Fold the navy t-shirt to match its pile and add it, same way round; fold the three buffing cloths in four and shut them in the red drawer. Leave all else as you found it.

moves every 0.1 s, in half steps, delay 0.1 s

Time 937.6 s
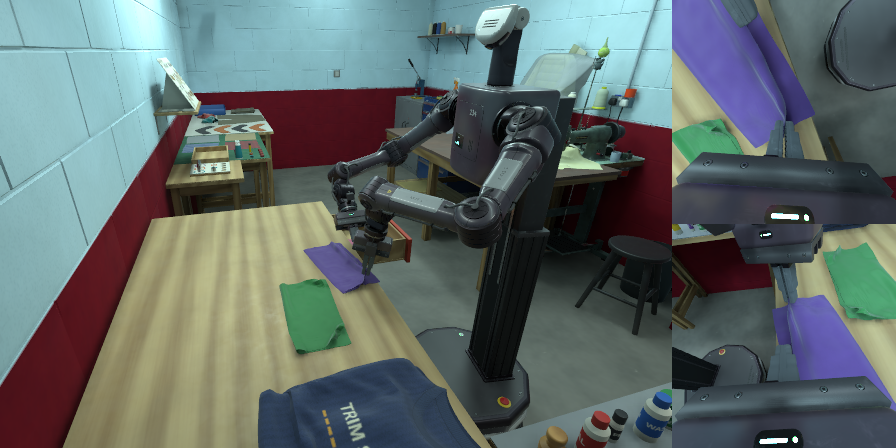C525 R518652529523564427404502472000e559595626 L522657498488599503597513479003e575584439

L501496496493500468500e427426548
L501494496495500473500e444442548
L501494498496500477500e459460547
L500498500497500484500e470474540
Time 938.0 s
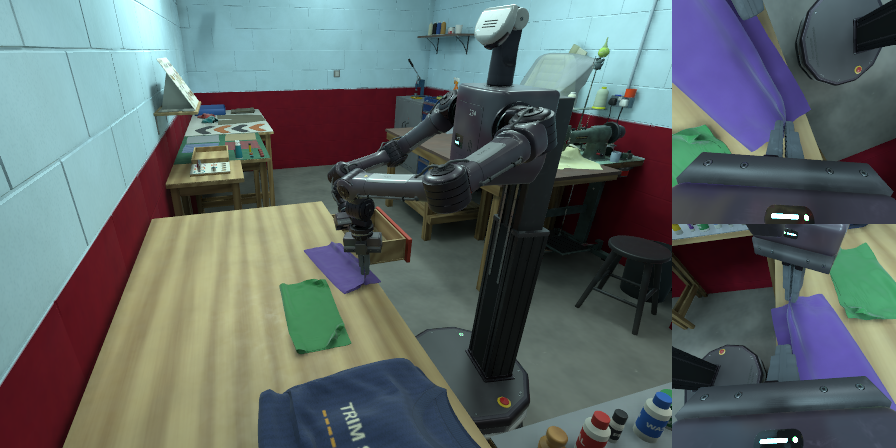C525 R518652529523564427404502472000e559595626 L521657498512599497597488479003e560568447

R503500499 L502498501499500491500
hold
hold
hold
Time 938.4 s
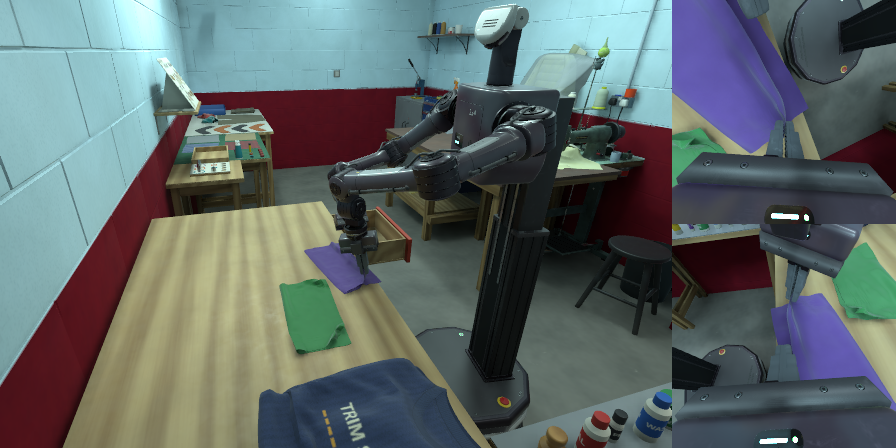C525 R518652529523564427404502472000e559595626 L521656498520598496596480480003e556564452

hold
L504502501498500493500e485488524
L508504501495500483500e475478546
L510502502494500476500e469474567
